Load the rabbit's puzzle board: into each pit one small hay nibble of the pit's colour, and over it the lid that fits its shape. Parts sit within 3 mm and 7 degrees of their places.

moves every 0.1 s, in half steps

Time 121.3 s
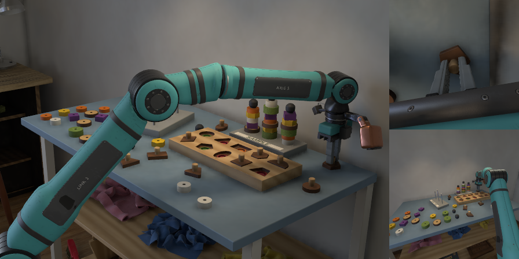C520 R608673643500600501574499567017

R492458501500496500500
R475430502500484500500
R455412505500470500500
R430406507500460500500
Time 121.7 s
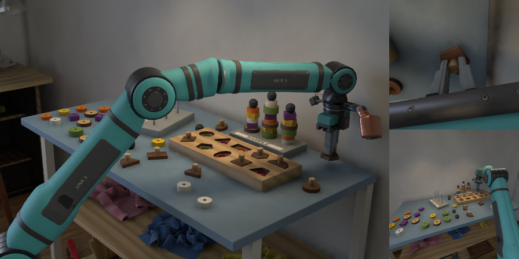C520 R605663643500600501568499573017

R411414510500456500500
R397428512500456500500
R389440513500456500500
R382450514500456500500
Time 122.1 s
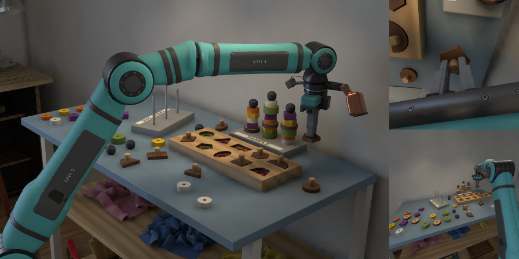C520 R588650645500600501546499589017

R380458516500454500500
R378466515500454500500
R376472515500454500500
R376480517500456500500
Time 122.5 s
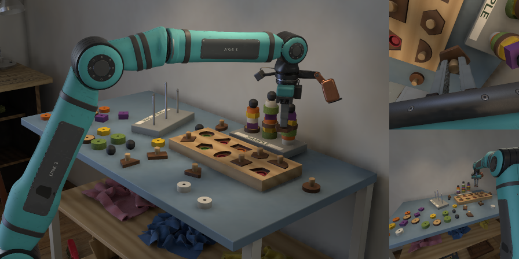C520 R567644647500600501520499598017

R374488519500456502500
R375498521500456502500
R375506523500454502500
R379518526500454500500
